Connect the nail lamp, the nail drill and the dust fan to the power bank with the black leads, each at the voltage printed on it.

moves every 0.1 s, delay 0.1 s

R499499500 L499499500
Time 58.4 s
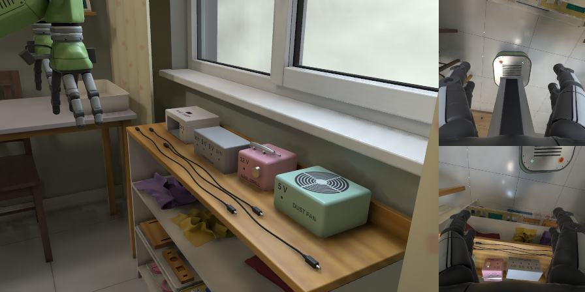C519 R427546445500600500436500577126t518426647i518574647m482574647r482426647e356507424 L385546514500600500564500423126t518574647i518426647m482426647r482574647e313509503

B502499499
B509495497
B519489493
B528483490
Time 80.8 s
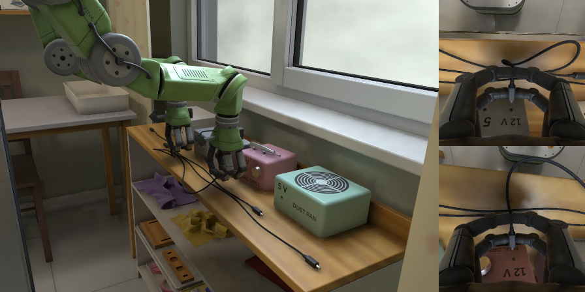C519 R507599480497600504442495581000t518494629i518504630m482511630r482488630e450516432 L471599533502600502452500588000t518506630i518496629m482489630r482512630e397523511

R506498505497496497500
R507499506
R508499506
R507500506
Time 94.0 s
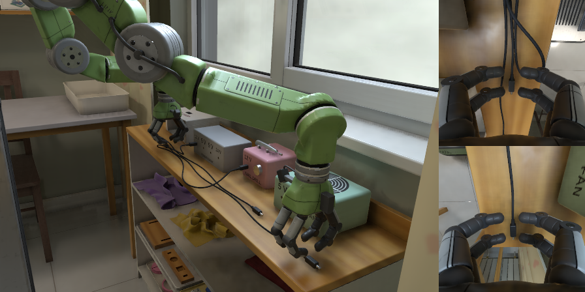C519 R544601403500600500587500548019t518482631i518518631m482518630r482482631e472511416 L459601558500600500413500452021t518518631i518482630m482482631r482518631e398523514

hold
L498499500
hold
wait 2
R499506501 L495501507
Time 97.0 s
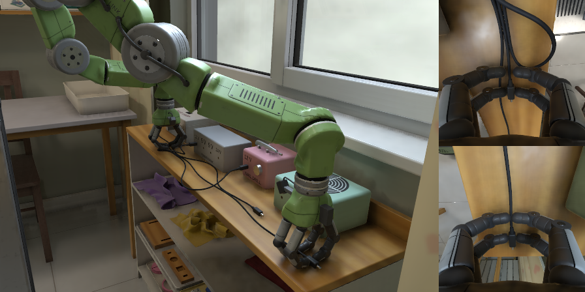C519 R544607403500600500587500549000t518491631i518507631m482514630r482487630e475511416 L458607558501600500407501463008t518508631i518484629m482485630r482512631e398523514

Rt500499500i500499500m500499500r500501500 Lt500497500
Rt500506496i500490494m500490495r500510495 Lt500497500
Rt500512491i500481486m500481488r500519488 Lt500497500
Rt500516488i500476481m500477483r500524483 Lt500497500
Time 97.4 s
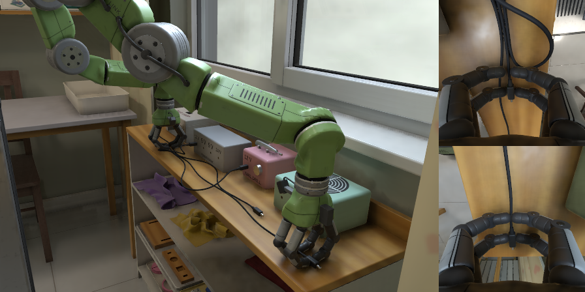C519 R544607403500600500587500549000t518492630i518507630m482512630r482488630e475511416 L458607558501600500407501463005t518504631i518483629m482485631r482512631e398523514

Ri500477482m500478484r500523484 Lt500497500
Ri500477483 Lt500500499i500502500m500504498r500496498
Rt500514490 Lt500495495i500510496m500512494r500488494
Lt500490491i500519490m500520488r500480488
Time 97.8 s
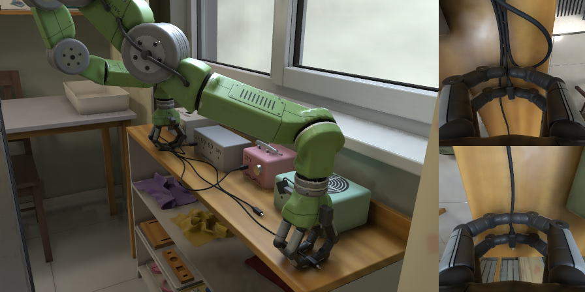C519 R544607403500600500587500549000t518493629i518505629m482512629r482488629e475511416 L458607558501600500407501463002t518502630i518484629m482486630r482511630e398523514

Lt500487489i500522486m500524484r500477483
Rm500477485 Li500521488
Li500520488r500478484
hold
hold
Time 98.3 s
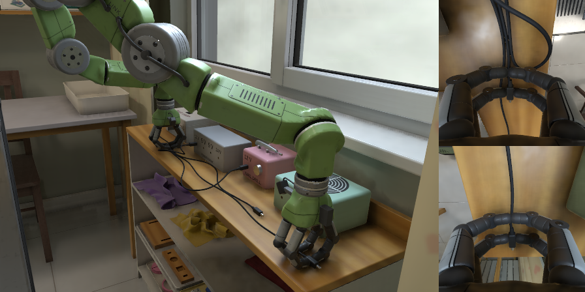C519 R544607403500600500587500549000t518493629i518505629m482512629r482488630e475511416 L458607558501600500407501463000t518501629i518487628m482486629r482509629e398523514

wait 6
Lt500487490
hold
hold
R493495501 L497496499
R485489504500499500500 L497490500500501501500
R471488511500496500500t500515490m500477484 L497486504500506500500i500520487
R457491518500492500500 L497486507500513500500m500525484r500477484
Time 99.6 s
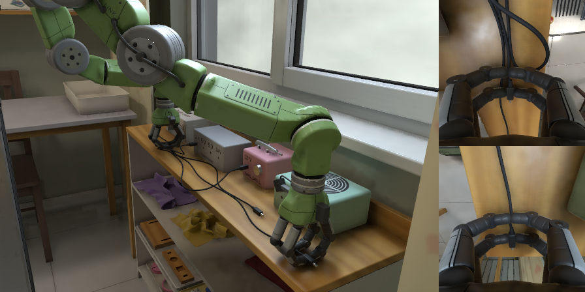C519 R541605404500600500587500549000t518493629i518505630m482511630r482488630e471513417 L458605558500600500407500463000t518501629i518487628m482486630r482510630e397523514

R449492526500487500500 L496488507500519500500
R450491531500484500500r500524484 L497489507500522500500
R453491535500481500500t500515489 L497490506499523500500t500487490i500520487r500477483
R456491537500478501500i500477482 L498491505500523500500
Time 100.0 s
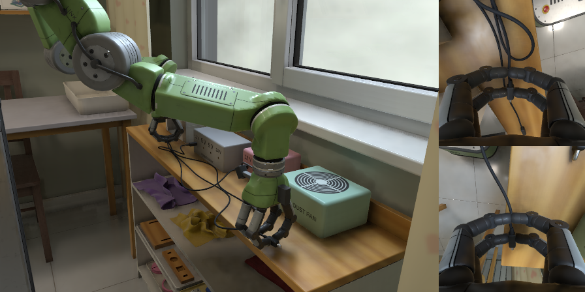C519 R526602412500600500580500560000t518494630i518505630m482511630r482488630e450516422 L457600560500600500402500482000t518501629i518488628m482487630r482510630e397523514

R458491539501476501500 L499490504500523500500
R459491540501475501500 L498491504500523500500
R460491542501474501500 L498491504500523500500
R461491544501473500500r500524483 L498492504500524500500
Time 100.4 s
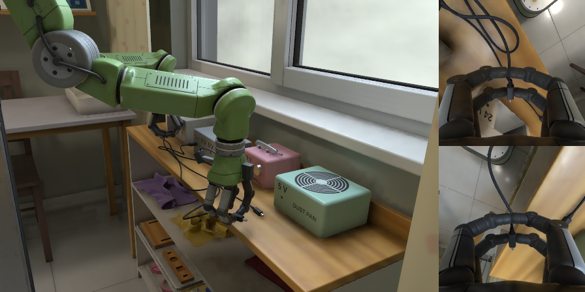C519 R506598429500600499555501584000t518494629i518504629m482511630r482488630e432515422 L456596563500600500402500519000t518501629i518488629m482487630r482510630e397522514

R462492545501473500500e480498483 L498492504500524501500
R464492546501472501500e489499481 L497492504500523501500
R467493547501472501500e499500483 L497492505500523500500
R468494548501473501500 L498494506500523500500
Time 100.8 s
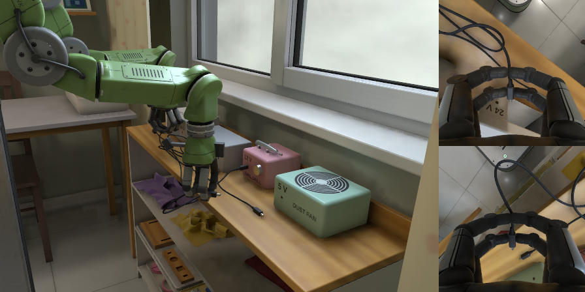C519 R491595447501600499520501598000t518494629i518504629m482512630r482488630e424513416 L455593564500600500414500551000t518501629i518488629m482487630r482510630e397522515

R470496550501474501500 L497499507500523500500
R473497552501475501500 L497503508500523500500i500521486
R478499555502477501500 L497508506500523500500
R482501556501478501500 L499511505501521500500
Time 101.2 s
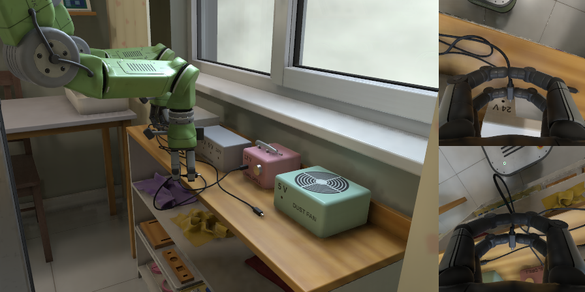C519 R481593465501600499488502599000t518494629i518504629m482512630r482488630e429514412 L454592567500600500432500573000t518501629i518488629m482487630r482510630e398521516

R492505557501481501500 L501513504501514500500
R503508556501483501500 L503512504500507500500
R519510550501488501500 L503508502
R529510541501493501500
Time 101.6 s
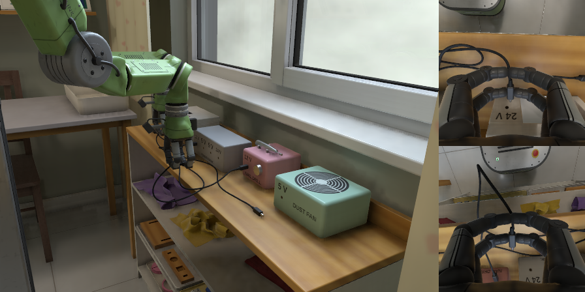C519 R476595490501600499457501590000t518494629i518504629m482512630r482489630e440516425 L455597570499600500453500588000t518501629i518488629m482487630r482510630e400521518

R530507528
R523504516
R512501507
R504499502 Lt500487490
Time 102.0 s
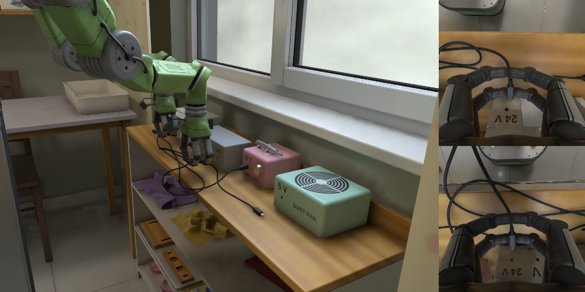C519 R487599503499600499452500588000t518494629i518504629m482512630r482489630e449515440 L455598570499600500453500588000t518501629i518488629m482487630r482510630e400521518

hold
hold
hold
hold
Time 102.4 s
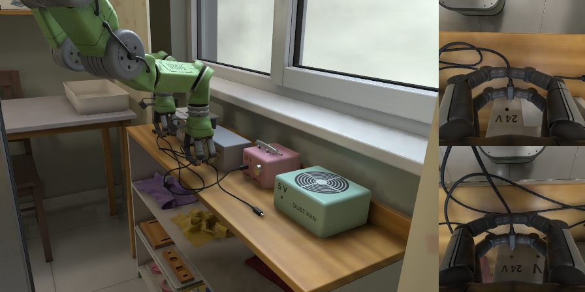C519 R488599504500600500452500588000t518494629i518504629m482512630r482489630e449515441 L455598570500600500453500588000t518501629i518488629m482487630r482510630e400521518

R500500499
L500499499
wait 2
Lt500487490
hold
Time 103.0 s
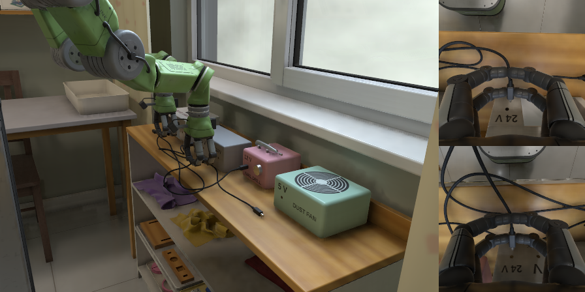C519 R488599504500600500452500588000t518494629i518504629m482512630r482489630e449515441 L455598570499600500453500588000t518501629i518487629m482487630r482510630e400521518

L502499498
L506499498
L507499498m500525483
L506499500
L505500501r500476483
